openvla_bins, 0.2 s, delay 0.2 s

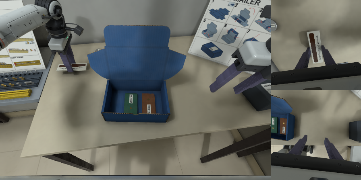R 285 -5 418, -8 46 88, 100 7 5, 69. L -312 -118 647, -10 59 80, 6 81 -59, 43. Base. Head 0 54. Camera 1296, 0 -59 -81

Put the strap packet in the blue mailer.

128 128 128 128 128 128 138 128 123 122 128 128 128 68 128 128 128 128 128
